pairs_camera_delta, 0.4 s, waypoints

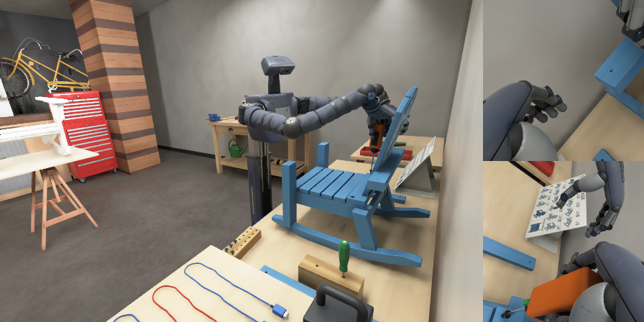R 601 -114 1058, 14 96 26, 81 -26 53, 37, tips 15 21 124, 21 71 126, 5 74 126, -14 66 121, -27 68 109. L 740 -147 1169, 7 95 30, -53 -22 82, 73, tips 15 -3 124, 21 -91 126, 4 -91 125, -13 -91 121, -28 -93 108. Base. Camera 664, -7 -95 -30

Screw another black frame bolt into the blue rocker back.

R: position x=+2 y=+5 z=-1 rotation rx=+0.2 ry=+0.1 rz=+0.0 grip=-15 thumb thumb_x=+2 thumb_y=+30 thumb_z=-9 index index_x=-1 index_y=-16 index_z=-4 middle middle_x=+0 middle_y=-15 middle_z=-5 ring ring_x=+0 ring_y=-1 ring_z=+0 little little_x=+0 little_y=+0 little_z=+0 | L: position x=+1 y=+1 z=+0 grip=+1 thumb thumb_x=+0 thumb_y=+0 thumb_z=+0 index index_x=+0 index_y=+0 index_z=+0 middle middle_x=+0 middle_y=+0 middle_z=+0 ring ring_x=+0 ring_y=-1 ring_z=+0 little little_x=+0 little_y=+0 little_z=+0 | base forward=+0 left=+0 turn_left=+0.0
